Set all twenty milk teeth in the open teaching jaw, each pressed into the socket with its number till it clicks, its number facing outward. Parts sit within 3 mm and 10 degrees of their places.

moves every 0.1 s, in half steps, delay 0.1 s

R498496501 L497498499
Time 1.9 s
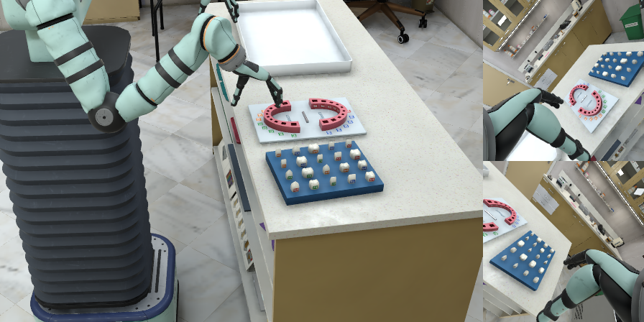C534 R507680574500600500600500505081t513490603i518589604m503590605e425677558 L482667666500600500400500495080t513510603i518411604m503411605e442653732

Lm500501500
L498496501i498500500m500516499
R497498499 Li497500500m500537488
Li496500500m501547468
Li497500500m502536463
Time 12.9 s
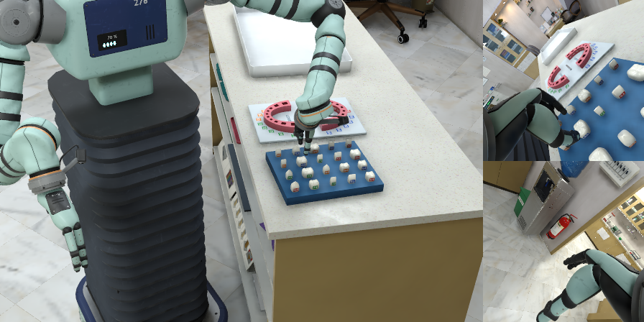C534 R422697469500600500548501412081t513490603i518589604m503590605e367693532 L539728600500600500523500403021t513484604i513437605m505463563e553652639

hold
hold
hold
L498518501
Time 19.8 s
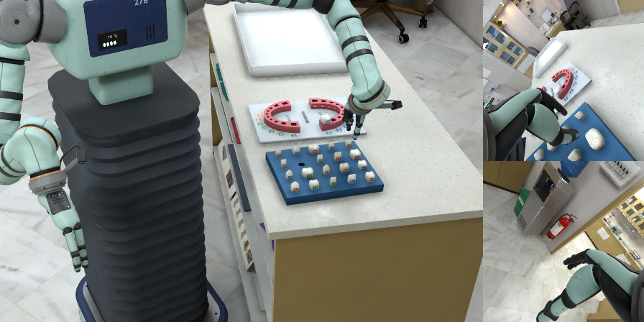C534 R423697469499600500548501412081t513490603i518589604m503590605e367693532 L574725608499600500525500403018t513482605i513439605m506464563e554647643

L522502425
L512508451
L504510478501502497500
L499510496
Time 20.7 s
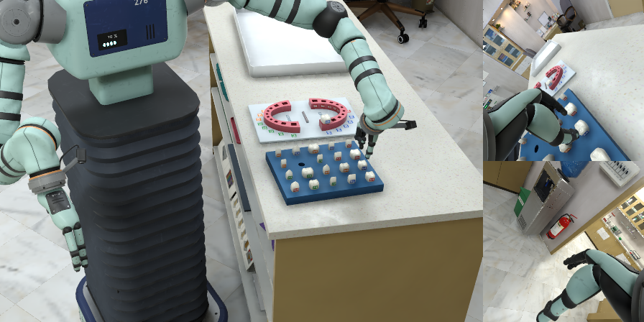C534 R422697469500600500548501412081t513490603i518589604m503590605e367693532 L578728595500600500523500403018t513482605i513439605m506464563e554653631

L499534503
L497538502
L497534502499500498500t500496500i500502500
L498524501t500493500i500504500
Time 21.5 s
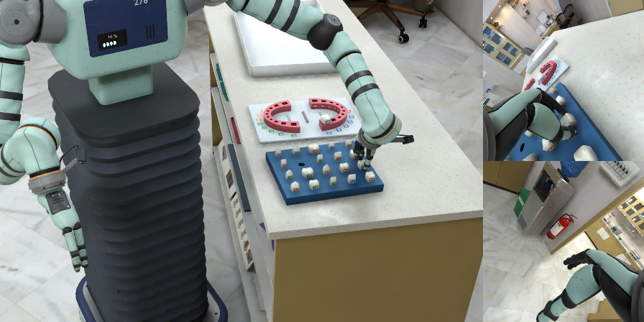C534 R422697469500600500548501412081t513490603i518589604m503590605e367693532 L578738596500600500523500403010t513476605i513443606m506464563e551660628

L498496501t501493497i501506498m500500498
L498490501m500500497
L498480501t500492498i501507499
L498466501t500493499m500500497
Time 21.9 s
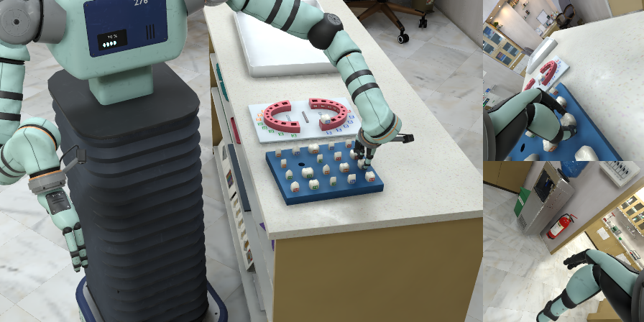C534 R423697469500600500548501412081t513490603i518589604m503590605e367693532 L578737596500600500523500403009t513475604i513443605m506463560e551659629

L498454501m500500497
L496438501
L497428502m500500497
L498452501
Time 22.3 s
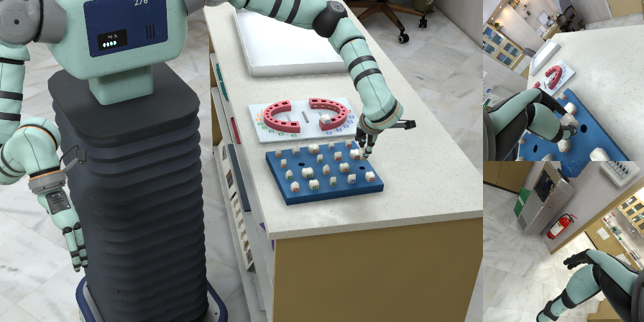C534 R423697469500600500548501412081t513490603i518589604m503590605e367693532 L578724596501600500522499403009t513475605i513444606m506463557e555650632

L498482501
Lm500499498
hold
hold
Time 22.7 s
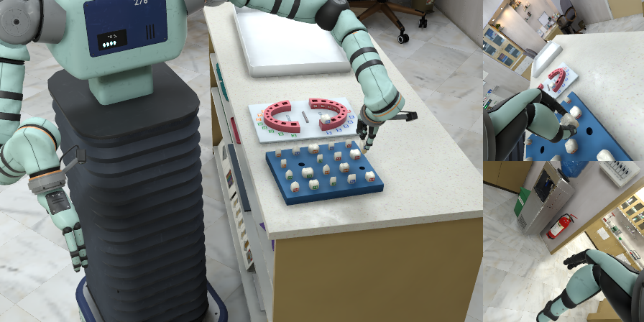C534 R423697469500600500548501412081t513490603i518589604m503590605e367693532 L578722596500600500523500403009t513475605i513444606m506463554e555649633

L498496501 B501499508
B503498522
B505496537
B507495550
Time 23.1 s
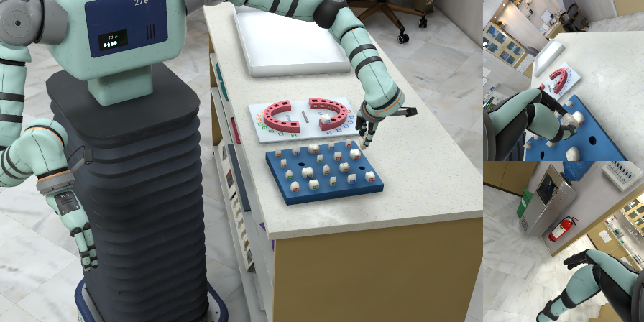C534 R431696468500600500554500416081t513490603i518589604m503590605e372693527 L578722604500600500529500404009t513475605i513444606m506462554e553649639

B508494560
B509493566
B510493569
B509494567
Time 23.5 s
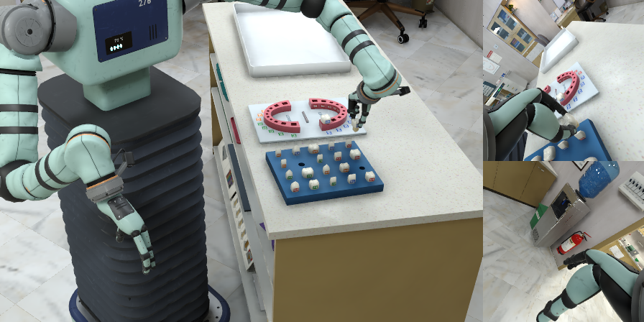C534 R458697466500600500569501428081t513490603i518589604m503590605e388693513 L576722629500600500547500412009t513475605i513444606m506462554e543649659

B508494561
B507495552
B505496539
B503497525
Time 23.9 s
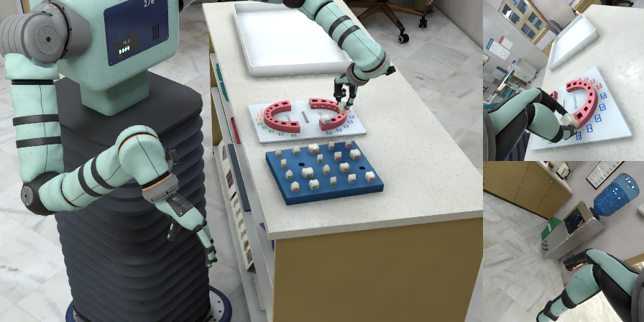C534 R480697470499600500580501440081t513490603i518589604m503590605e403693504 L570722649500600500561500421009t513475605i513444606m506462554e533649673

hold
hold
hold
hold
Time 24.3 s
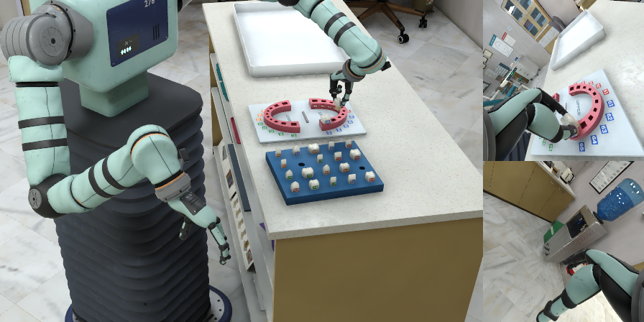C534 R482697470500600500581501442081t513490603i518589604m503590605e405693503 L569722651500600500562500422009t513475605i513444606m506462554e532649675

hold
L488502508500516500500
L480506516500528500500
L485506513500520500500
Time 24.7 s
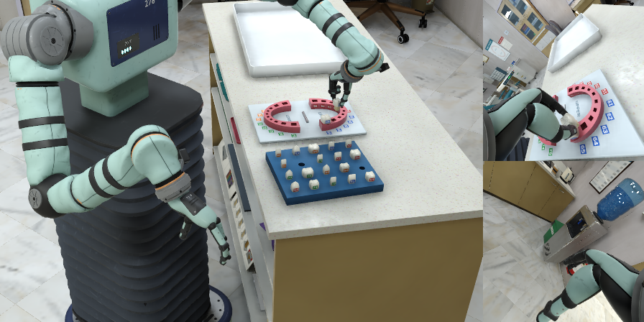C534 R482697470499600500581501441081t513490603i518589604m503590605e405693503 L567723653500600500553500415009t513475605i513444606m506462554e530649677

L492506506
L497504499
hold
hold
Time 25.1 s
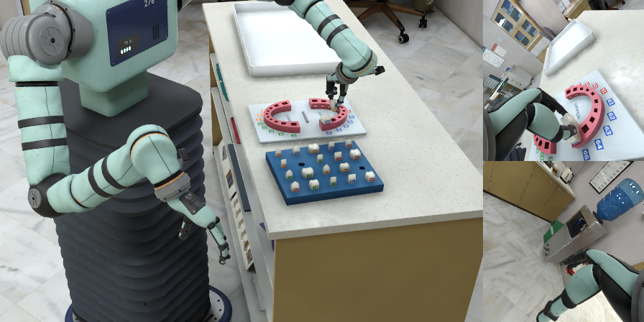C534 R482697470499600500581501441081t513490603i518589604m503590605e405693503 L566725654500600500551500414009t513475605i513444606m506462554e530650678

hold
hold
hold
L497496502
L495496503
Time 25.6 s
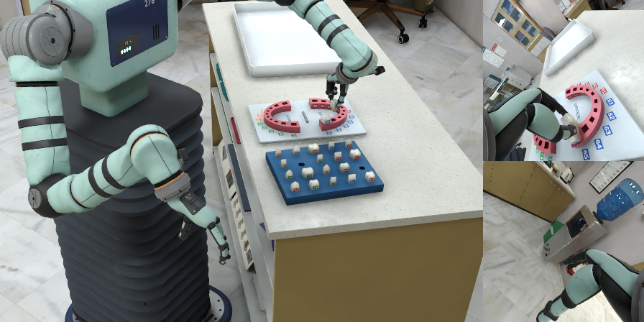C534 R482697470499600500581501441081t513490603i518589604m503590605e405693503 L566725654500600500551500414009t513475605i513444606m506462554e530650678

hold
hold
L497512499500498500500
L499526498500496500500
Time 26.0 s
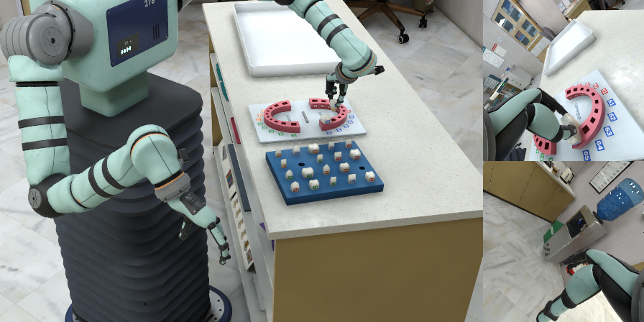C534 R482697470500600500581500441081t513490603i518589604m503590605e405693503 L566726654500600500551500414009t513475605i513444606m506462554e529651678

L499528498t502494498
L497524499
L496520501
L496518501t500495499i500505499
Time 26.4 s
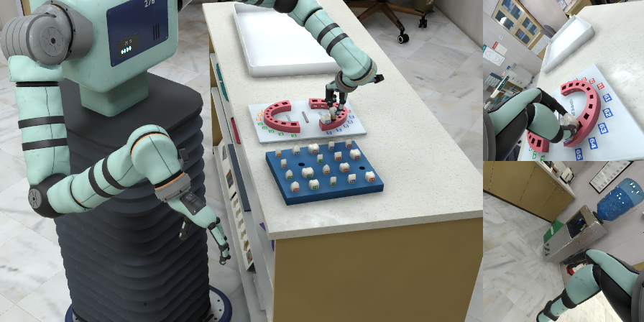C534 R482697470499600500581501441081t513490603i518589604m503590605e405693503 L566733654500600500552500415009t514475604i513444606m506462554e529655675

L497516499t500498500i500502500
L497514499t499500500i500499500
L498506501t500501500i501498500
L498496501t500501500i500497500
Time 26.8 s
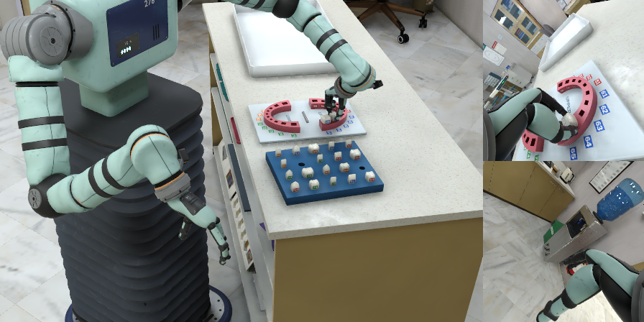C534 R482697470499600500581501441081t513490603i518589604m503590605e405693503 L566736654500600500552500415012t513477605i513443606m506462554e528658674

L499480498t500502500i500497500
L501466494t500502500
L508470483t500503500m500500502
L514484474m500501504
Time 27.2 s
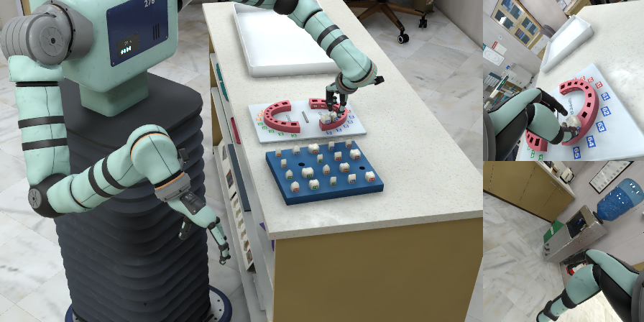C534 R482697470500600500581500441081t513490603i518589604m503590605e405693503 L567731652500600500552500415015t513479605i513440606m506462554e530655674

L511500481m500500505
L501512494i500501500m500500505
L497516499t500501500m500500504
L496522501i500501500
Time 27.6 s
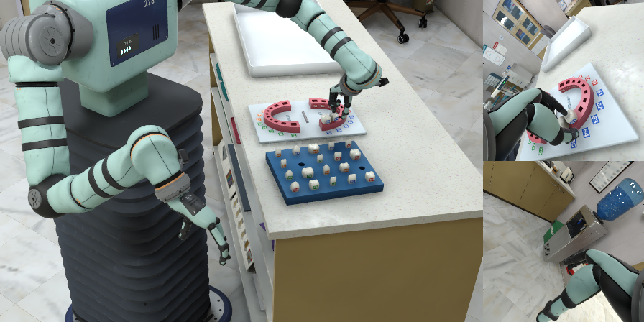C534 R481697470500600500581500441081t513490603i518589604m503590605e405693503 L568732650500600501552501415016t513481605i513440605m506463560e531657671

L497522499
Lt499500500
hold
Li499500501
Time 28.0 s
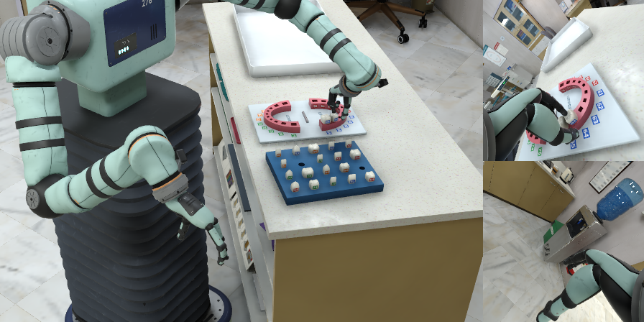C534 R481697470500600500581500441081t513490603i518589604m503590605e405693503 L568732650500600502552502415016t513481605i513440605m506463561e531657670

L498516501t500499500i500501501m500500501
L497494499t500496499i500502500
L495470496t501492498i501505499m500500498
L482460483497504499500t500500499i500501500m499500500
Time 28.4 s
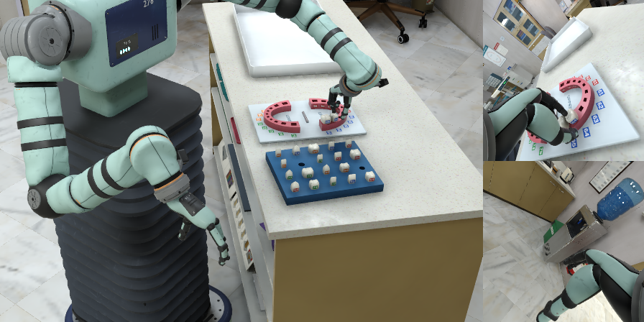C534 R482697470499600500581501441081t513490603i518589604m503590605e405693503 L568730649500600501552501415012t513478604i513442605m506463562e531655672

L460466462499510498500t500502501
L439478435499516498500
L423484414498520501500t500502501m500500501
L418492408499522503500
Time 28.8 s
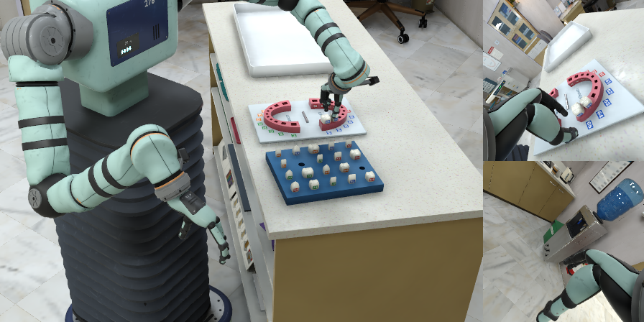C534 R482697470500600500581500441081t513490603i518589604m503590605e405693503 L556725636501600500542499409014t513480605i513442605m505463562e533652671

L420496409501522502500
L426498415500520500500
L432498425498518501500
L448502444499514503500
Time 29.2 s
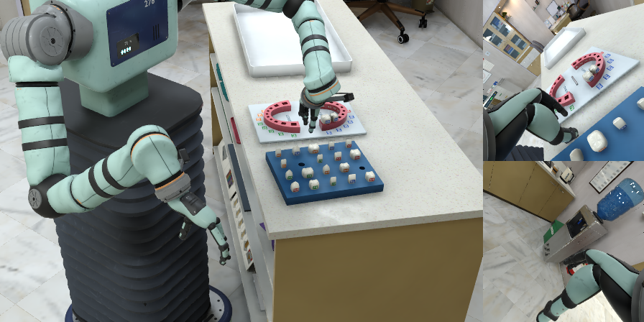C534 R482697470499600500581501441081t513490603i518589604m503590605e405693503 L540725617501600500527500404014t513480605i513442605m505463562e536655660

L464508464501510502500e501522466
L480510482
L494510494
hold
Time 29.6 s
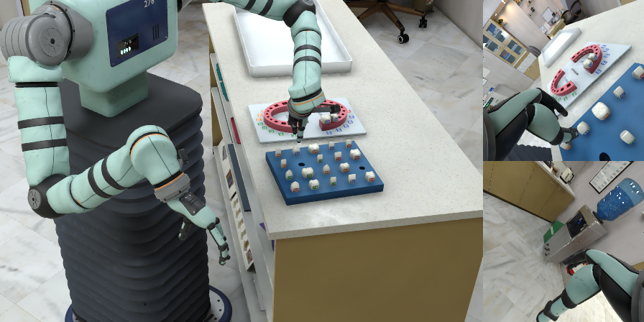C534 R482697470500600500581501441081t513490603i518589604m503590605e405693503 L536727612500600501523501403014t513480605i513442605m505463562e536658655

L498500501
hold
hold
L498516501
L499534503
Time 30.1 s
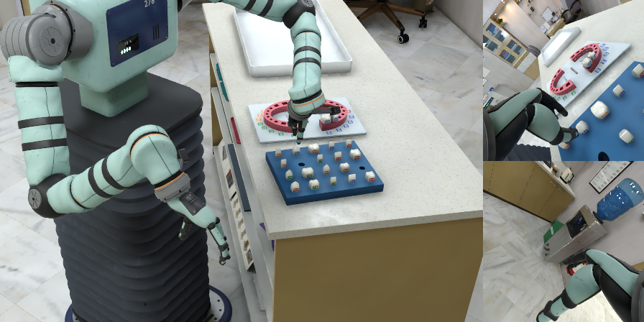C534 R482697470500600500581501441081t513490603i518589604m503590605e405693503 L536728612500600500523500403014t513480605i513442605m505463562e535660655

L499538503
L498534501t500496500i500502500
L498524501t500494500i500505500
L498514501t500494500
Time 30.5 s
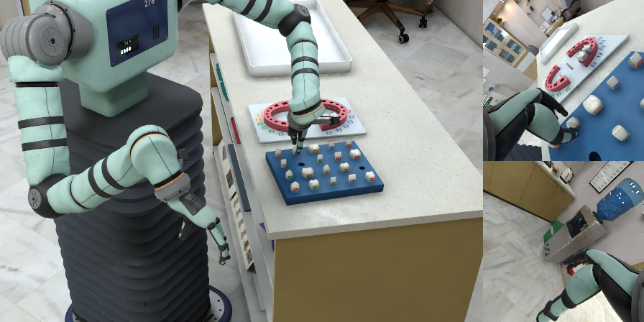C534 R482697470500600500581501441081t513490603i518589604m503590605e405693503 L536737612500600501523501403013t513478605i513442605m505463562e532666654

Lt500494500i500505500
Lt500497500i500505500
Lt500497499i500503499
Lt501493498i501507498m500500497
L498490501
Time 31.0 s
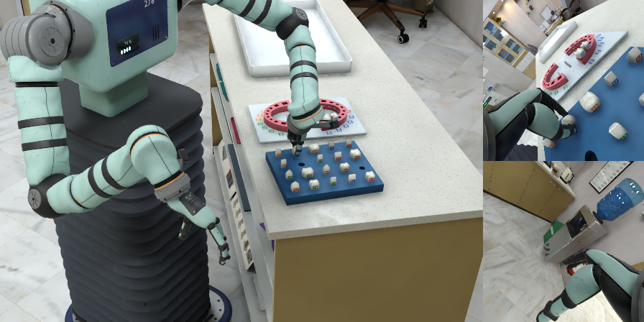C534 R482697470500600500581501441081t513490603i518589604m503590605e405693503 L536738613500600500523500403007t513474605i513446606m505463562e532666654

L498480501t500491498i501508498
L498468501m500500497
L497458499
L499452498m500500497
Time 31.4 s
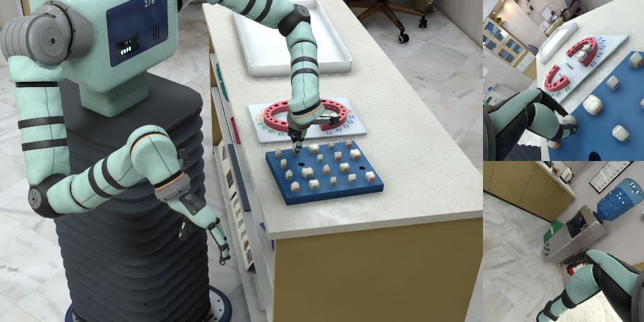C534 R482697470500600500581501441081t513490603i518589604m503590605e405693503 L536733613500600500523500403006t512473605i513447605m505463558e534661655

L501452504
L517462525498492501500t501492498m500500497
L538472549498482501500e495476547
L559482581501470502500e486476562
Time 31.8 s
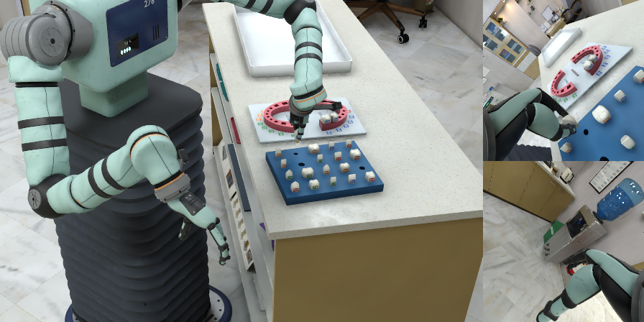C534 R482697470500600500581501441081t513490603i518589604m503590605e405693503 L539724616500600499527499404006t512473605i513447605m505463555e536654661

L575488604501462502500e483472567
L582492611500462500500e483476557
L584494610501462497500e484482544
L577496603501464497500
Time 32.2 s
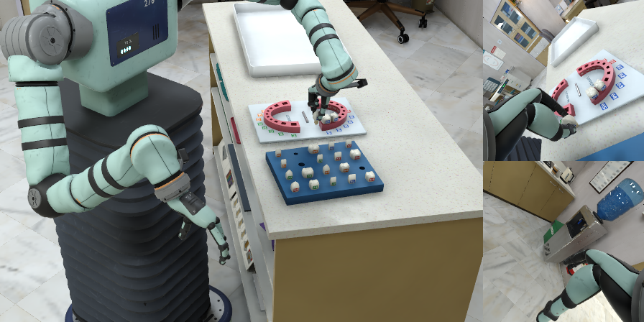C534 R482697470500600500581501441081t513490603i518589604m503590605e405693503 L556722638499600499553500415006t512473605i513447605m505463554e532649674

L565498589502468499500
L550502567502476499500
L532506544501484497500
L515508522501492497500
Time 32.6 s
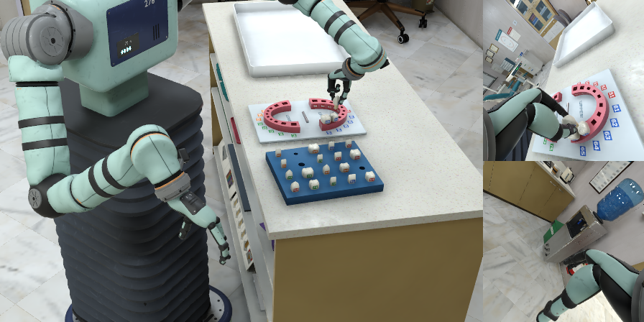C534 R482697470500600500581501441081t513490603i518589604m503590605e405693503 L569723656499600499570500429006t512473605i513447605m505463554e531649676

L502506506
L497502499
hold
hold
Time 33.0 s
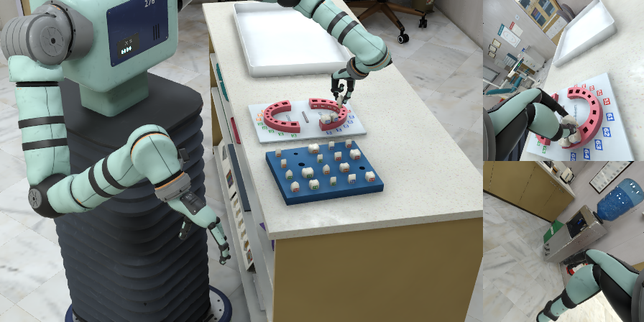C534 R482697470499600500581501441081t513490603i518589604m503590605e405693503 L571725658500600500572500430006t512473605i513447605m505463554e531650675

hold
hold
L497512499500496500500
L497528499500492500500
L499528498502494499500
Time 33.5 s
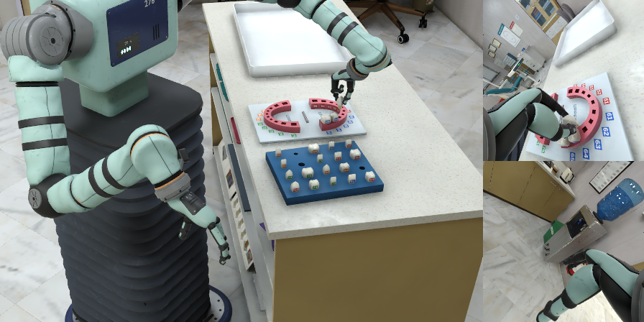C534 R482697470500600500581501441081t513490603i518589604m503590605e405693503 L571727658500600500573500432006t512473605i513447605m505463554e531653674

L499522498
L497518499
L496518501t501494498i501506498
L498516501t500498500i500502500
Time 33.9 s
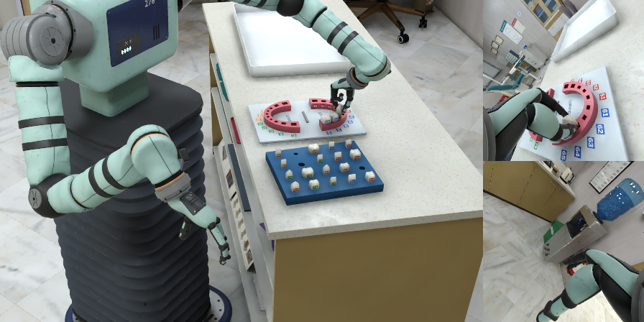C534 R482697470499600500581501441081t513490603i518589604m503590605e405693503 L571733658500600500574500433006t512473605i513447605m505463554e531656671

L497514499500500500500t500501500i500499500
L497506499t500501500i500498500
L497498499t500501500i500498500
L497486499t500502500i500497500
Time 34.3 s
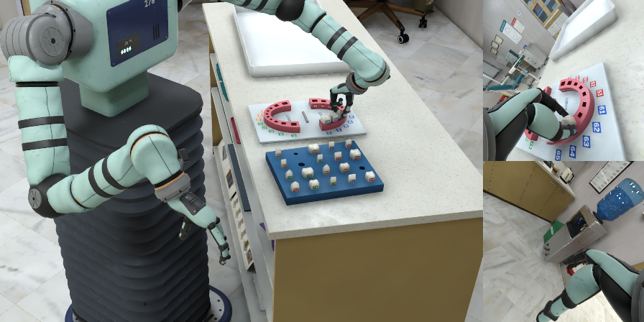C534 R482697470499600500581501441081t513490603i518589604m503590605e405693503 L571736658500600500574500433008t512475605i513445606m505463554e531658670

L497476499t501497500i500504500m500500508
L497478499i500506500
L497486499
L497492499i501507500
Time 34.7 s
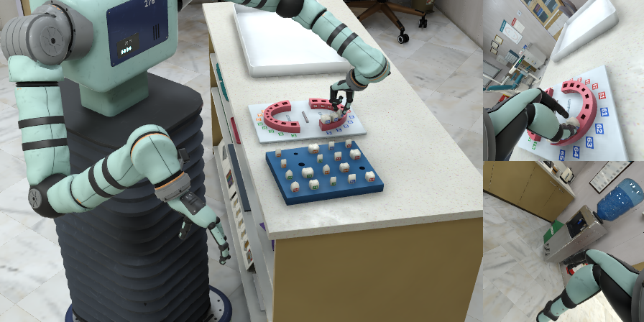C534 R482697470499600500581501441081t513490603i518589604m503590605e405693503 L571733658500600500574500433005t513474605i513448606m505464561e531656672

Li501506500
Lt500500499i501507499
Lt500496499i500504499
L498498501t500492498i501506498m500500499
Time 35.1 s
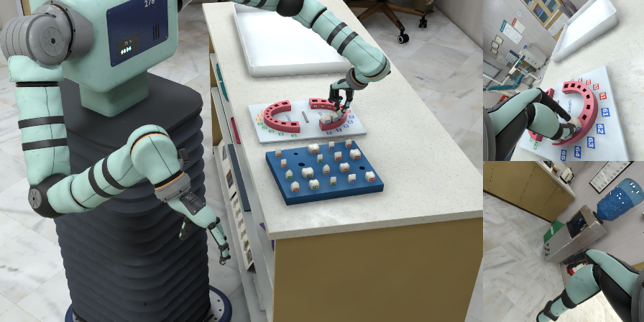C534 R482697470499600500581501441081t513490603i518589604m503590605e405693503 L571732658500600500574500433001t513472605i514454606m505463562e531655672

Lt500491498i501507497m500500497
hold
L499500498i501507497m500500497
L497504499t501494498m500500497
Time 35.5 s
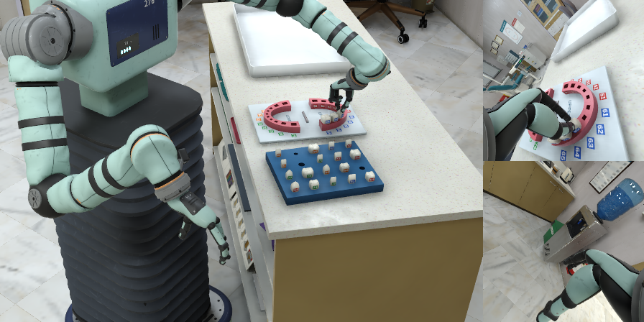C534 R482697470500600500581501441081t513490603i518589604m503590605e405693503 L571732658500600500574500433000t513469604i514455605m505463560e531656672

L497510499i501507498
L497518499m500500497
L497524499
L497522499
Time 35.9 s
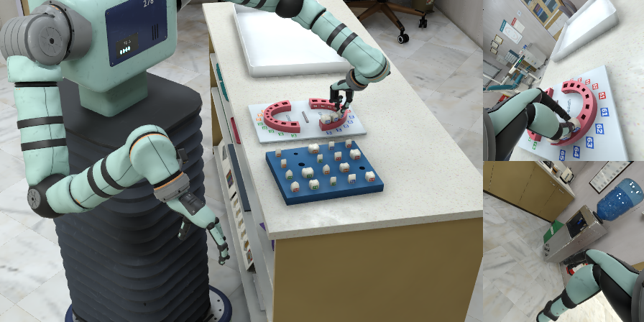C534 R481697470500600500581500441081t513490603i518589604m503590605e405693503 L571733658500600500574500433000t513470604i514454606m505463556e531657671

Lt501493498m500500498
hold
hold
L500488500t500495499i501506498
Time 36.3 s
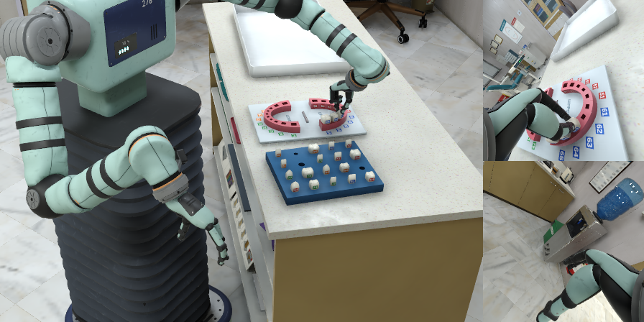C534 R481697470500600500581500441081t513490603i518589604m503590605e405693503 L570733658501600501574500433000t513470604i514454606m505463554e531657671

L497460495498502501500t500498500i500502500
L492456474498512501500t500502500i500498500m500500501
L482466445500524500500t500507501i499492501m500500502
L471476411500538500500t500510501i499489500m500501505
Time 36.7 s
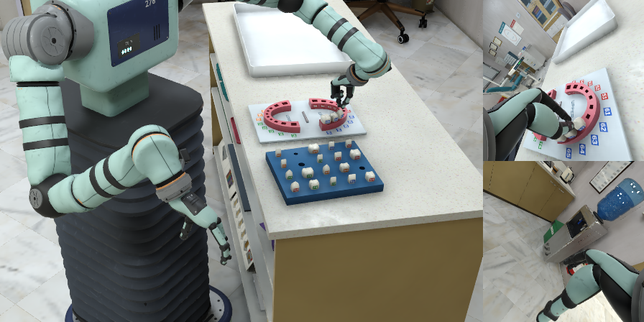C534 R482697470499600500581501441081t513490603i518589604m503590605e405693503 L570727653500600500570500428000t513469604i514455605m505463555e532652673

L466484385500550500500t500507501m500500504
L466492378500554500500m500499503
L468498381500552500500t500501500m500499503
L476502410500540500500m500500502
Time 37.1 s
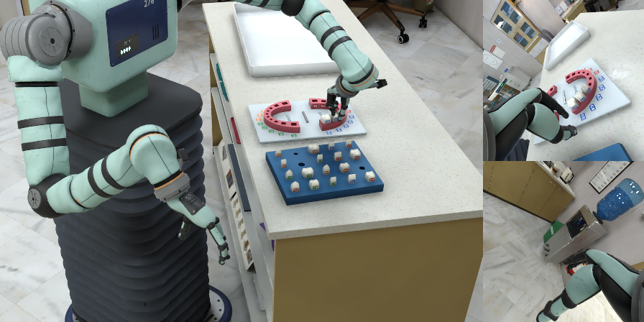C534 R482697470500600500581501441081t513490603i518589604m503590605e405693503 L563725629501600500538500408010t513477605i513445606m505463559e536655661

L483508446498524501500
L489510476498510501500m500500501
L496508493m500500501
L498504501500500500500
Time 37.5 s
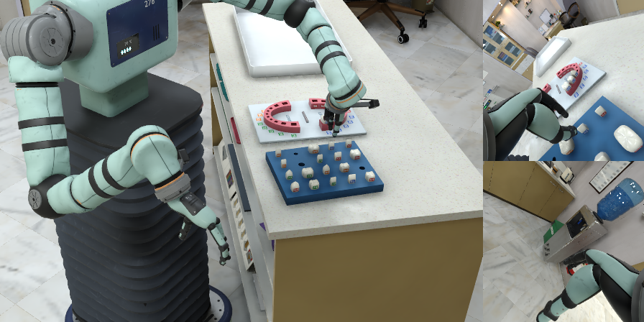C534 R482697470500600500581500441081t513490603i518589604m503590605e405693503 L560727618500600500523500403010t513476605i513445606m505463561e536658656

hold
Lm500500501
hold
L498500501
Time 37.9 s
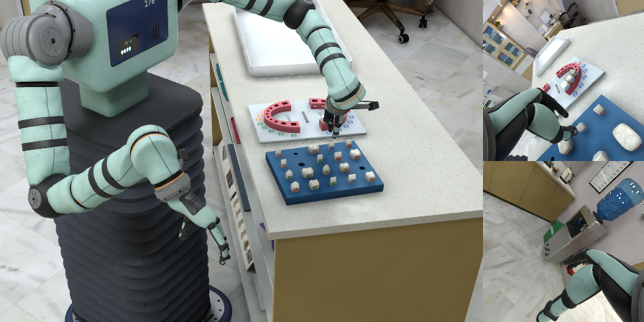C534 R482697470499600500581501441081t513490603i518589604m503590605e405693503 L560728618500600500523500403010t513476605i513445606m505463562e536658656

L498516501
L498532501
L498538501
L496534501t500497500i500504500
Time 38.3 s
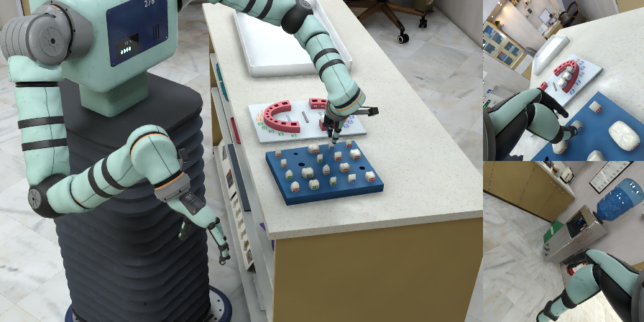C534 R482697470500600500581501441081t513490603i518589604m503590605e405693503 L560734618500600500523500403010t513476605i513445606m505463562e534663654

L496524501t500495500i500506500
L498512501t500495500i500506500
L498504501t500495500i501506500
Lt500499499i500503499
